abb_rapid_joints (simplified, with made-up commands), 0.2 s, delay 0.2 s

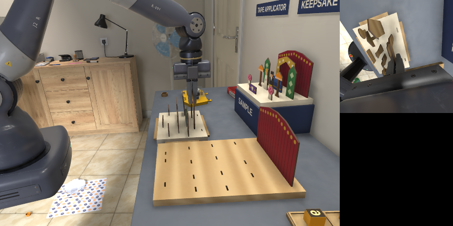R joints -7 43 74 -1 63 -66, 568 57 97, -1 -1 -100, 96 -28 0, 2. Torso joints 462. Base. Camera 312 -594 336, 25 89 -37, 95 -29 -7
MoveAbsJ [-6.7,43.3,74.2,-0.9,62.9,-66.5], v10, fine, tool0;
g_MoveTo 2.3;
Set_torso [461.6];
Set_base [0.0,0.0,0.0];

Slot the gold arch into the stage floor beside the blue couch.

MoveAbsJ [-6.7,44.0,74.5,-0.9,61.9,-66.5], v20, fine, tool0;
g_MoveTo 0.0;
